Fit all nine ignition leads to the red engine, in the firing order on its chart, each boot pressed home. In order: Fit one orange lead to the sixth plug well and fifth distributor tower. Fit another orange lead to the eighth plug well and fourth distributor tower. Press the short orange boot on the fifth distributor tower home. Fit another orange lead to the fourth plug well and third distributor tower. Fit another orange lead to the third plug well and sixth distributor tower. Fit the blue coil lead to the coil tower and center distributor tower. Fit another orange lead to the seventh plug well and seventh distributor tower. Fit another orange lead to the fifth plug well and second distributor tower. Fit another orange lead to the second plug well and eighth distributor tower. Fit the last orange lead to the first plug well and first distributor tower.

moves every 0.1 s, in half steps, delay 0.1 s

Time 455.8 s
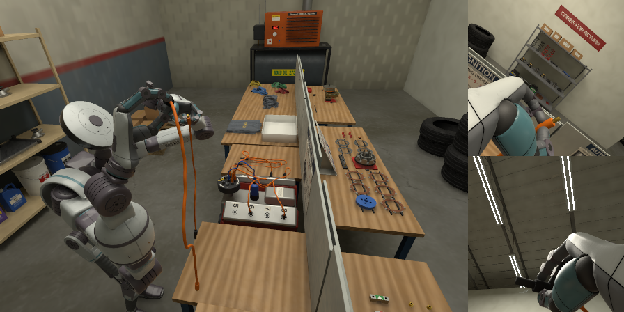C531 R456554397580475555479403486012t521544652i535576655m509576654e408703389 L452602479530534411405500467000t524452632i526424635m509444578e447660594

hold
hold
hold
hold
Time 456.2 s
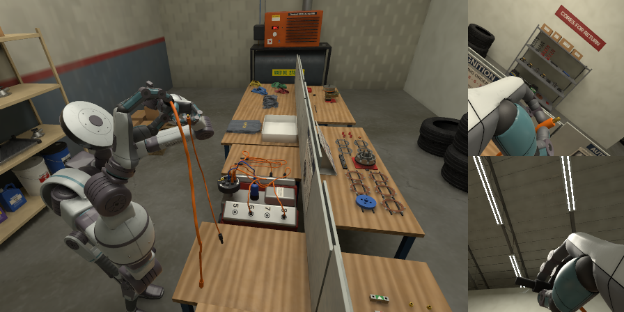C531 R456554397580475555479403486012t521544652i535576655m509576654e408703389 L452602479530534411405500467000t524452632i526424635m509444578e447660594

hold
hold
hold
hold
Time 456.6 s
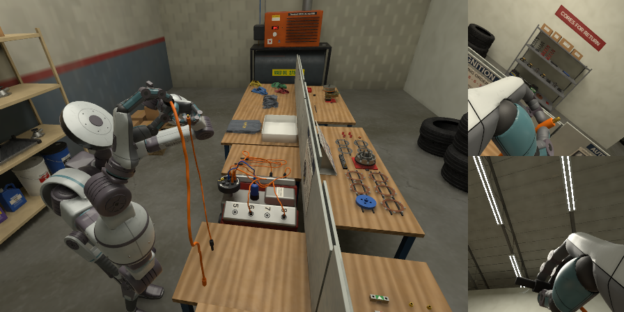C531 R456554397580475555479403486012t521544652i535576655m509576654e408703389 L452602479530534411405500467000t524452632i526424635m509444578e447660594

hold
hold
hold
hold
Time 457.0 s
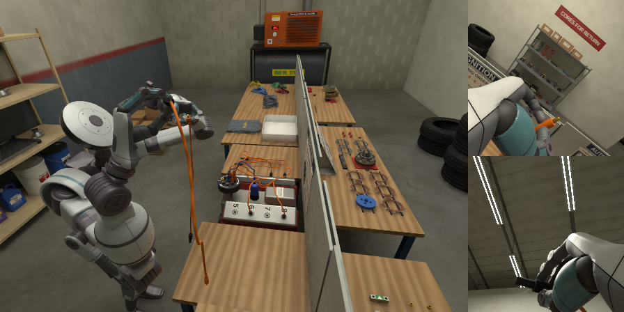C531 R456554397580475555479403486012t521544652i535576655m509576654e408703389 L452602479530534411405500467000t524452632i526424635m509444578e447660594

hold
hold
hold
hold
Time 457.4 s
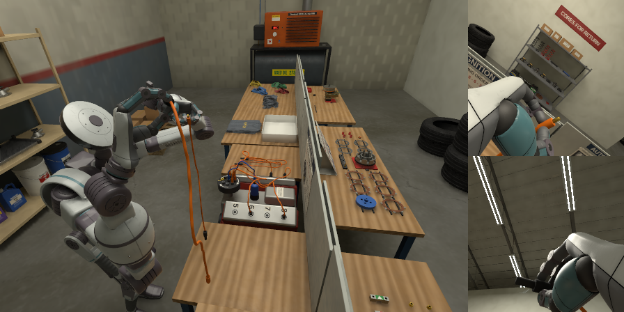C531 R456554397580475555479403486012t521544652i535576655m509576654e408703389 L452602479530534411405500467000t524452632i526424635m509444578e447660594

hold
hold
hold
hold
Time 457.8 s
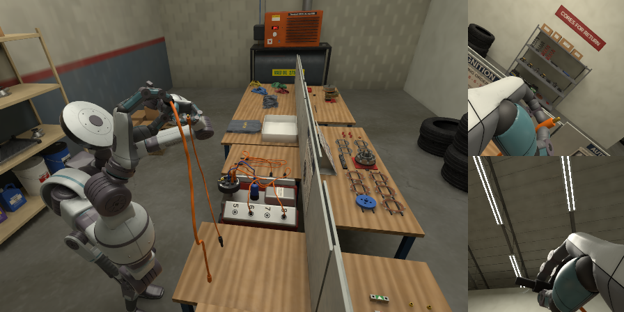C531 R456554397580475555479403486012t521544652i535576655m509576654e408703389 L452602479530534411405500467000t524452632i526424635m509444578e447660594

hold
hold
hold
hold
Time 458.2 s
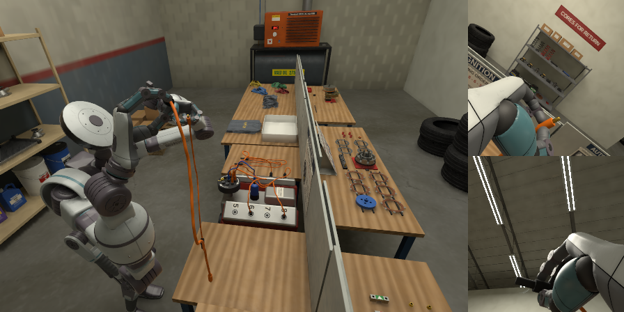C531 R456554397580475555479403486012t521544652i535576655m509576654e408703389 L452602479530534411405500467000t524452632i526424635m509444578e447660594

hold
hold
hold
hold
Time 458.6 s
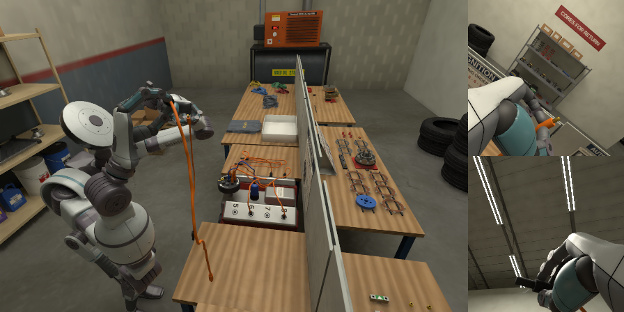C531 R456554397580475555479403486012t521544652i535576655m509576654e408703389 L452602479530534411405500467000t524452632i526424635m509444578e447660594

hold
hold
hold
hold
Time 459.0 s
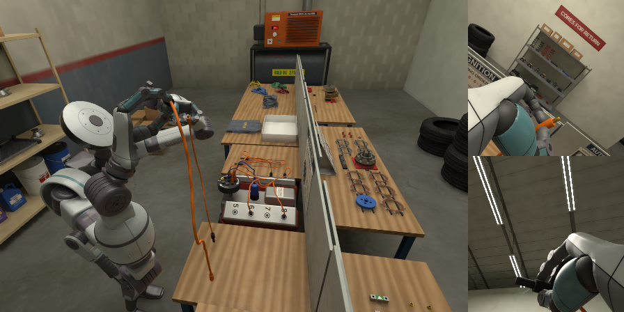C531 R456554397580475555479403486012t521544652i535576655m509576654e408703389 L452602479530534411405500467000t524452632i526424635m509444578e447660594

hold
hold
hold
hold
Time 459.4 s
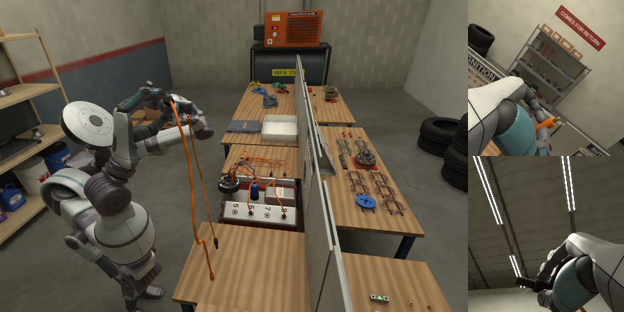C531 R456554397580475555479403486012t521544652i535576655m509576654e408703389 L452602479530534411405500467000t524452632i526424635m509444578e447660594

hold
hold
hold
hold
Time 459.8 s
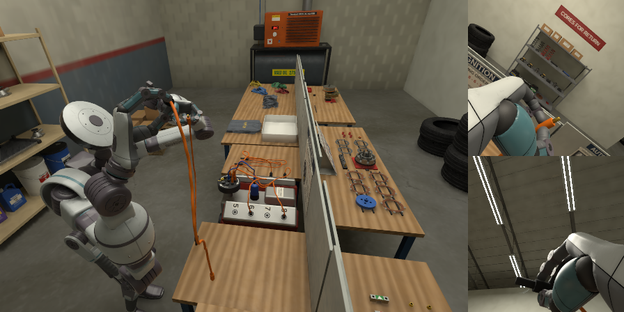C531 R456554397580475555479403486012t521544652i535576655m509576654e408703389 L452602479530534411405500467000t524452632i526424635m509444578e447660594

hold
hold
hold
hold
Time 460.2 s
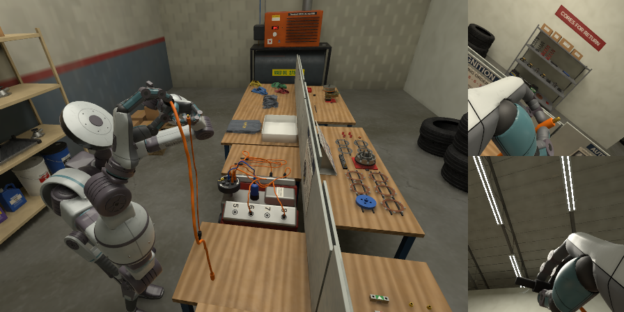C531 R456554397580475555479403486012t521544652i535576655m509576654e408703389 L452602479530534411405500467000t524452632i526424635m509444578e447660594

hold
hold
hold
hold
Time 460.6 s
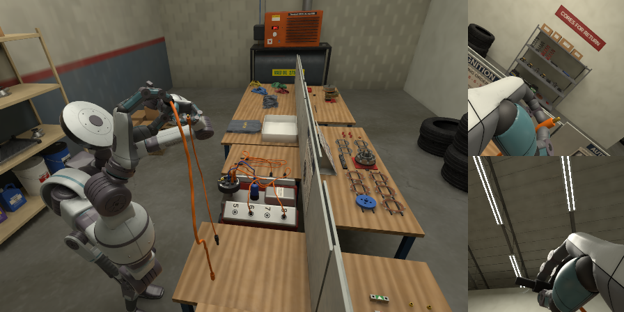C531 R456554397580475555479403486012t521544652i535576655m509576654e408703389 L452602479530534411405500467000t524452632i526424635m509444578e447660594

hold
hold
hold
hold
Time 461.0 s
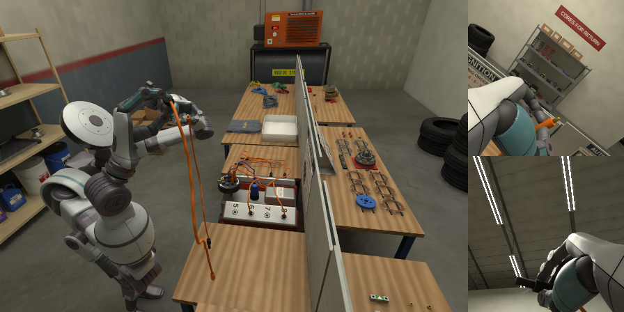C531 R456554397580475555479403486012t521544652i535576655m509576654e408703389 L452602479530534411405500467000t524452632i526424635m509444578e447660594

hold
hold
hold
hold
